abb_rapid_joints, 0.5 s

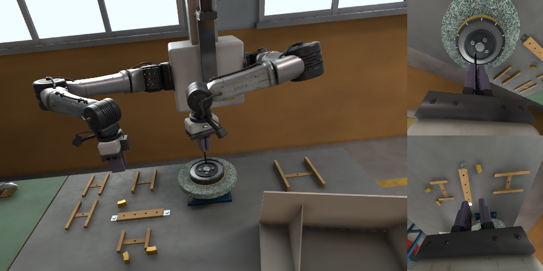R joints 105 67 -103 116 96 -89 -42, 450 -350 181, 0 0 -100, -100 0 0, 19. L joints 105 6 -101 102 106 -78 -71, 412 -80 182, -4 0 -100, 28 -96 -1, 5. Torso joints 280. Base. Camera 1127 -141 627, -87 8 -49, 14 99 -9
T_ROB_R: MoveAbsJ [105.2,67.5,-102.5,115.7,95.8,-89.0,-42.4], vmax, fine, tool0;
T_ROB_R: g_MoveTo 18.8;
T_ROB_L: MoveAbsJ [105.5,5.9,-100.7,101.5,105.8,-78.0,-71.4], vmax, fine, tool0;
T_ROB_L: g_MoveTo 4.6;
Set_torso [280.1];
Set_base [0.0,0.0,0.0];

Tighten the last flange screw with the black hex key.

T_ROB_R: MoveAbsJ [105.3,67.5,-102.5,115.7,95.9,-89.1,-42.4], vmax, fine, tool0;
T_ROB_L: MoveAbsJ [101.4,5.7,-96.4,100.9,102.0,-84.7,-137.3], vmax, fine, tool0;
T_ROB_L: g_MoveTo 0.0;
Set_base [0.0,0.1,0.0];
